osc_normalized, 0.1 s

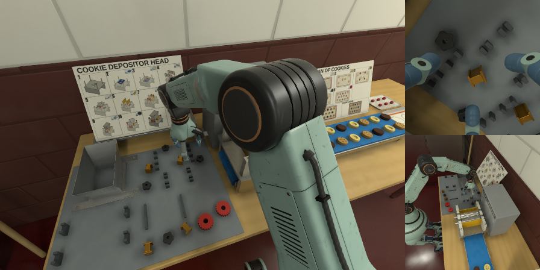R 507 112 911, -4 -10 -99, -22 97 -9, 75, tips 0 -46 147, 39 23 146, -39 23 146. Base. Camera 56 186 1437, 68 -21 -70, -29 -96 0

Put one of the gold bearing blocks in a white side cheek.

[0.020, 0.048, -0.046, -0.001, 0.021, 0.210, -0.07, 0.000, 0.000, 0.000, 0.000, 0.000, 0.000, 0.000, 0.000, 0.000, 0.000, 0.000, 0.000]
